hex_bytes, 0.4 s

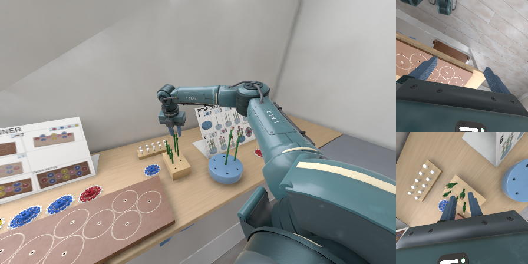R -109 327 560, 4 97 25, 98 1 -18, 28. L -453 288 -88, 0 100 0, -73 0 -68, 110. Base. Head -43 30. Camera 523, 0 50 87, 100 0 0

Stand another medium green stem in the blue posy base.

7D38008AA800800800BDD800800800800800800000800800800800800
